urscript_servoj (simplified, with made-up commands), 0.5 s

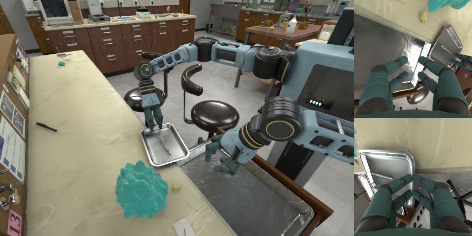R joints 74 96 -83 83 -57 75 -82, 409 -511 814, 24 44 -86, -40 -77 -50, 0, tips 19 -7 130, 19 5 129, -19 5 129, -19 -7 130. L joints 84 -8 -80 68 -93 70 -13, 451 -218 869, 3 -47 -88, 4 -88 48, 19, tips 19 18 131, 19 -18 131, -19 -18 131, -19 18 131. Torso joints 558. Camera 781 -101 1263, -63 -50 -60, -63 78 1
right: servoj([1.2929, 1.6817, -1.4474, 1.4556, -0.9978, 1.3089, -1.4251])
right: rq_move(255)
right: set_thumb([0.019, -0.007, 0.130])
right: set_index([0.019, 0.005, 0.129])
right: set_middle([-0.019, 0.005, 0.129])
right: set_ring([-0.019, -0.007, 0.130])
left: servoj([1.4728, -0.1330, -1.3876, 1.1914, -1.6313, 1.2287, -0.2286])
left: rq_move(211)
left: set_thumb([0.019, 0.018, 0.131])
left: set_index([0.019, -0.018, 0.131])
left: set_middle([-0.019, -0.018, 0.131])
left: set_ring([-0.019, 0.018, 0.131])
set_torso([0.558])

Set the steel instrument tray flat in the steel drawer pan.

right: servoj([1.3405, 1.3004, -1.3910, 0.9943, -1.0932, 1.6214, -1.8145])
right: set_thumb([0.019, 0.017, 0.114])
right: set_index([0.019, -0.027, 0.104])
right: set_middle([-0.019, -0.028, 0.103])
right: set_ring([-0.019, 0.029, 0.103])
left: servoj([1.3967, -0.2210, -1.3767, 1.0484, -1.6565, 1.0567, -0.3068])
